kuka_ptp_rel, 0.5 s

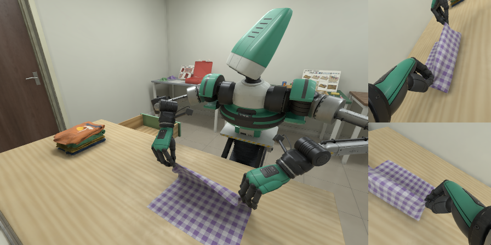R joints 65 61 -47 120 65 -75 52, 509 -162 893, -13 25 -96, 99 9 -11, 0, tips 14 43 124, 21 53 126, 4 50 126, -13 47 122, -27 49 110. L joints 87 67 -80 118 88 -44 -1, 498 123 869, 3 -16 -99, -62 77 -14, 0, tips 16 -49 120, 21 -56 125, 4 -55 125, -13 -51 121, -27 -53 109. Torso joints 175. Base. Camera 940 172 1286, -78 -50 -38, -54 84 -1

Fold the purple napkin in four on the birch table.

R: PTP_REL {A1 3.91, A2 -9.38, A3 -4.37, A4 -17.31, A5 -0.21, A6 1.22, A7 -8.35}
L: PTP_REL {A1 -1.41, A2 -7.85, A3 0.26, A4 -13.15, A5 4.78, A6 -1.09, A7 -7.59}
